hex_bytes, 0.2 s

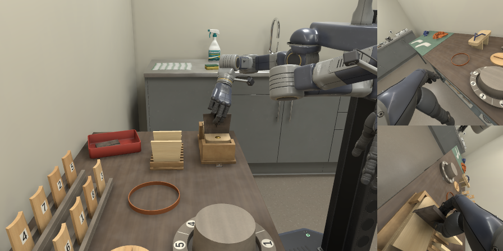R 107 398 1080, -34 94 -1, 2 0 -100, 8, tips 15 33 125, 24 56 126, 6 56 126, -10 40 66, -22 39 60. L 330 275 505, -25 97 7, 30 1 95, 96, tips 15 12 123, 21 -106 124, 4 -106 125, -13 -107 122, -28 -104 102. Base. Camera 525, 0 36 93, 100 0 0

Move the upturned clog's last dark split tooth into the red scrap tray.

800800800800800800FFF80C87B7DA7F77DE7E48017D47E18008007D880B8007D8800800800800800800000800800800800800800800800800800800800800800800800800800
